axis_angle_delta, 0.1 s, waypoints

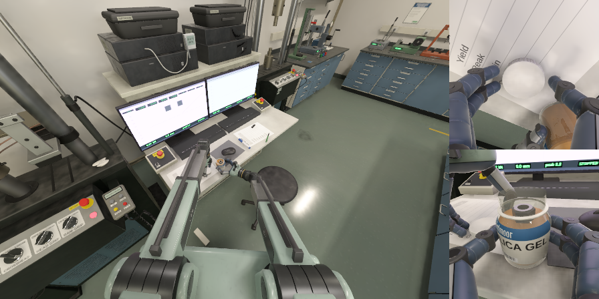R 675 65 40, 49 86 -15, 87 -50 0, 57, tips 0 -37 146, 12 37 146, -12 37 146. L 638 158 19, 0 0 -100, 96 -28 0, 63, tips 0 41 146, 12 -39 147, -12 -39 146. Camera 41 5 857, 69 4 -72, 6 -100 0

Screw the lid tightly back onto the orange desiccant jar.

right position: 0.0 0.0 0.0; gripper: 4.3; thumb: 0.0 2.7 -0.7; index: 0.0 -2.1 -0.5; middle: 0.0 -2.1 -0.5
left position: 0.0 0.0 -0.1; rotation: 0.56 -0.83 -0.01 0.2; gripper: 4.0; thumb: 0.0 -1.2 0.0; index: 0.0 1.2 0.0; middle: 0.0 1.2 0.0
